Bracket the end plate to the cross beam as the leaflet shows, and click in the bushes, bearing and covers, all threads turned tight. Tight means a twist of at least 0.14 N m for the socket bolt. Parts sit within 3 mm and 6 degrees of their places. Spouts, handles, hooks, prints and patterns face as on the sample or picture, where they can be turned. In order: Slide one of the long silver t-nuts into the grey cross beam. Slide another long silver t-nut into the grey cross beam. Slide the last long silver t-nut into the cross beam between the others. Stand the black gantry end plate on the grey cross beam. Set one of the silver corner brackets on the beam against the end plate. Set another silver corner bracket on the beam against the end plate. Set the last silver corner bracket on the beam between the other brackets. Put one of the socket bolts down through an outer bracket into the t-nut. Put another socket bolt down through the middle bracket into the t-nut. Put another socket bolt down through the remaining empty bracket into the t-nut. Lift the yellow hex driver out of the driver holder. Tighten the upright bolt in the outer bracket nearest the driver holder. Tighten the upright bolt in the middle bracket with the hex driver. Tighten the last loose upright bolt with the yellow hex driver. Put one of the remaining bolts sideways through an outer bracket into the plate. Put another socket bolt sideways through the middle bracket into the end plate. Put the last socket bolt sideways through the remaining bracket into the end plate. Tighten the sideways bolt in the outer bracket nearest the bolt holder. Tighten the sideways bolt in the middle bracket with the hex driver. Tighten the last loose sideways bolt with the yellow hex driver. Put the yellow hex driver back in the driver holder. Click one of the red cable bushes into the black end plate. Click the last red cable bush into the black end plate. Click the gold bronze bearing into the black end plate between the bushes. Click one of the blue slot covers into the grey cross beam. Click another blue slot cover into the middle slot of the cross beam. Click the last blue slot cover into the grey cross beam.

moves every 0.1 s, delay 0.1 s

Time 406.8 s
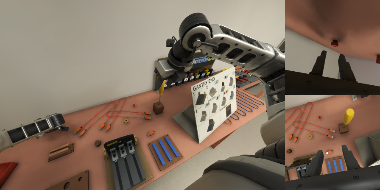C540 R522560335485593534592500540045e599530310 L349625324414550510489500401030e396557259

L494511500
L496508500
L498504501
L499502500
hold
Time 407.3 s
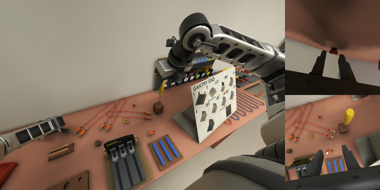C540 R522560335485593534592500540045e599530310 L347630324414550510489500401030e400560260

hold
L500500500500500500470
hold
hold
hold
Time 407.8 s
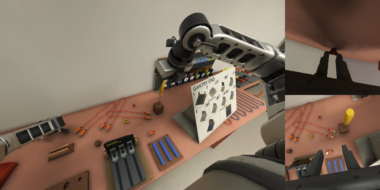C540 R522560335485593534592500540045e599530310 L347630324414550510489500401017e400561260

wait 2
L500497500
L500493500
L500483500
L500474500
L500466500
L500465500
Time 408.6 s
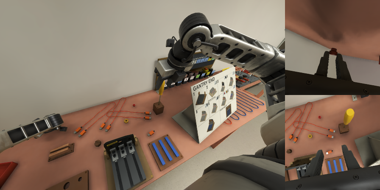C540 R522560335485593534592500540045e599530310 L347623324414550510489500401017e396556258

L499471500
L499481500
L500490500
hold
hold
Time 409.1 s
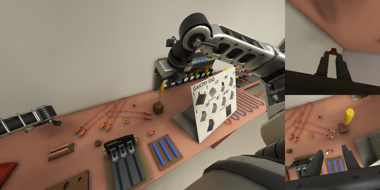C540 R522560335485593534592500540045e599530310 L347611324414550510489500401017e390548255

hold
B495500500
B483500500
B467500500
B456500500
